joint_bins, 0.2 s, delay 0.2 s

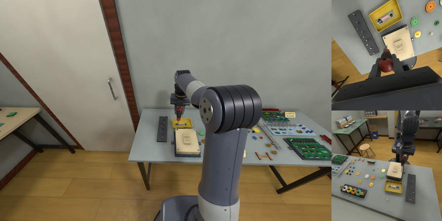R joints -9 30 67 0 82 16, 545 79 1059, 1 0 -100, -11 -99 0, 31. Torso joints 469. Base. Camera 26 155 1504, 77 1 -64, 2 -100 0

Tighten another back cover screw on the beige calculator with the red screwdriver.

126 118 143 127 122 47 49 128 128 128 128
